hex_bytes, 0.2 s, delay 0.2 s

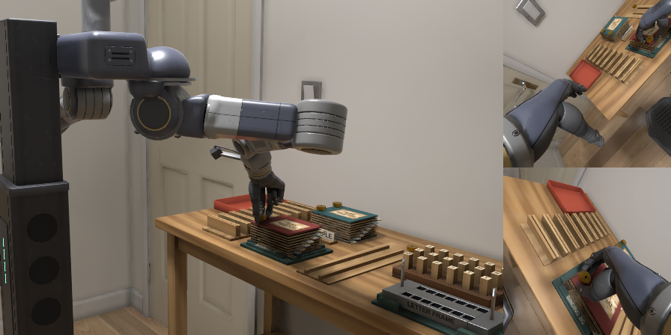R 31 369 1367, 1 100 -1, 37 1 93, 28, tips 15 25 124, 23 68 125, 6 68 125, -10 42 61, -22 41 55. L -266 184 1585, -10 99 -7, -92 -12 -37, 96, tips 15 12 123, 21 -106 124, 4 -106 125, -13 -107 122, -28 -104 102. Base. Camera 443, 0 18 98, 100 -2 0

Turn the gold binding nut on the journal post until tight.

7F58087F77E980156DB5780080080080080080080C8057FC80180380C8008008007FB7FE802800800800000800800800800800800800800800800800800800800800800800800
